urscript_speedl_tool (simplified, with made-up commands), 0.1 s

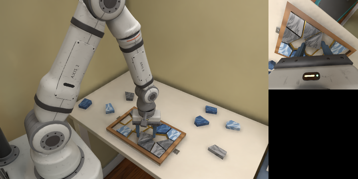R 33 684 644, 0 100 0, -100 0 6, 57. Camera 729, -1 57 82, 100 3 0

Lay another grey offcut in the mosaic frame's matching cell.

speedl(in_tool([0.003, 0.004, 0.033, 0.00, 0.00, 0.00]), a=5)
rq_move(145)
